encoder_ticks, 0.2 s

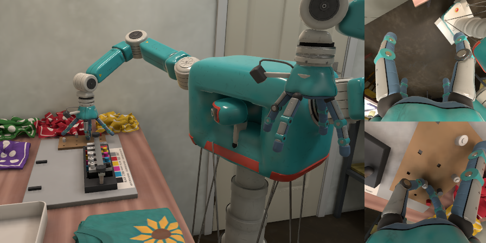R joints 63 108 -85 110 -80 61 -42, 335 -544 42, 1 1 -100, -56 -83 -1, 7, tips 0 -11 123, 95 0 109, 0 10 123, -93 0 111. L joints 100 94 -61 124 -57 104 -32, 316 333 301, 1 1 -100, 0 -100 -1, 126, tips 0 73 123, 73 0 123, 0 -73 123, -73 0 123. Torso joints 379. Base. Camera 817 598 488, -62 -73 -30, -77 64 3
2768,3274,1083,3300,1137,2744,1570,7,0,-11,123,95,0,109,0,10,123,-93,0,111,3189,3123,1350,3462,1402,3229,1680,126,0,73,123,73,0,123,0,-73,123,-73,0,123,379,0,0,2048

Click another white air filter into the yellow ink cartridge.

2769,3275,1084,3301,1138,2745,1570,0,0,10,108,89,0,115,0,-19,100,-89,0,115,3189,3123,1350,3462,1402,3229,1680,126,0,73,123,73,0,123,0,-73,123,-73,0,123,379,0,0,2048
